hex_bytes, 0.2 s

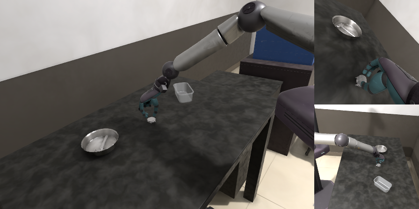R -80 494 807, 2 100 0, -99 1 11, 21, tips 15 28 124, 24 65 125, 6 65 125, -10 40 66, -21 39 60. Camera 537, -5 48 88, 100 9 0

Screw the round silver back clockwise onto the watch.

7EB7FA7F47FD7FA47AC6B800800800800800800800800800800800800800800800
